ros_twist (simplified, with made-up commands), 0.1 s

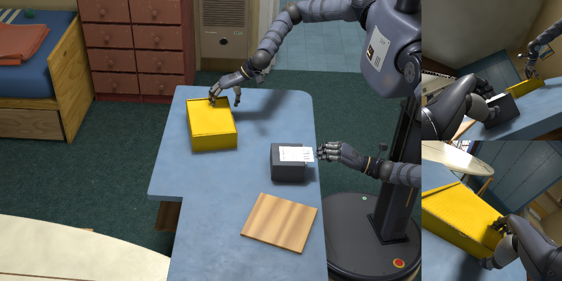R 604 -196 76, 19 -1 -98, 98 -2 19, 77, tips 15 2 125, 21 92 125, 4 96 125, -13 92 122, -27 94 108. L 324 162 78, 73 -50 -47, -49 10 -87, 24, tips 15 -27 125, 21 -66 125, 4 -66 125, -13 -67 122, -27 -69 109. Base. Camera 879 1428 1236, -10 -77 -63, -99 15 -2

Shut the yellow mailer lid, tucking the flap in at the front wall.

right_twist: {linear: {x: 0.000, y: 0.000, z: 0.000}, angular: {x: 0.00, y: 0.00, z: 0.00}}
right_gripper: {position: 0.073}
right_thumb: {thumb_x: 0.000, thumb_y: 0.000, thumb_z: 0.000}
right_index: {index_x: 0.000, index_y: 0.000, index_z: 0.000}
right_middle: {middle_x: -0.001, middle_y: -0.013, middle_z: 0.000}
right_ring: {ring_x: 0.000, ring_y: 0.000, ring_z: 0.000}
right_little: {little_x: 0.000, little_y: 0.000, little_z: 0.000}
left_twist: {linear: {x: 0.089, y: -0.018, z: 0.008}, angular: {x: 0.00, y: 0.00, z: 0.00}}
left_gripper: {position: 0.018}
left_thumb: {thumb_x: 0.000, thumb_y: -0.050, thumb_z: -0.010}
left_index: {index_x: -0.005, index_y: 0.035, index_z: -0.002}
left_middle: {middle_x: 0.000, middle_y: 0.010, middle_z: 0.000}
left_ring: {ring_x: 0.000, ring_y: 0.000, ring_z: 0.000}
left_little: {little_x: 0.000, little_y: 0.000, little_z: 0.000}
cmd_vel: {linear: {x: 0.000, y: 0.000}, angular: {z: 0.00}}
